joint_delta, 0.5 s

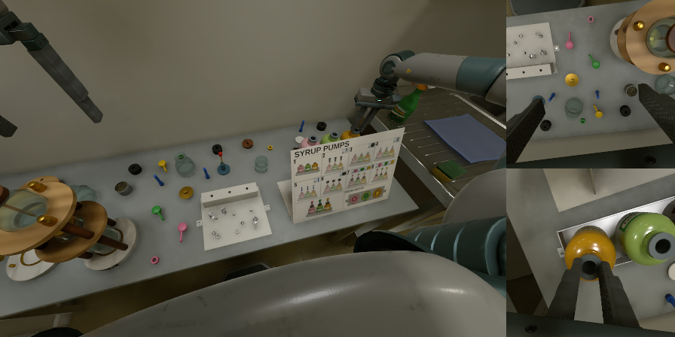R joints 101 71 -116 84 -85 74 -142, 568 -603 958, 0 0 -100, 45 89 0, 24. L joints 130 51 -99 118 -57 98 -113, 455 257 1280, 0 0 -100, 0 100 0, 128. Torso joints 775. Base. Head -15 55. Camera 124 -20 1489, 55 -15 -82, -26 -97 0

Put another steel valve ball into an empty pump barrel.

R525506512558490532491508 L500501500500500500500500 B500500500 E500500
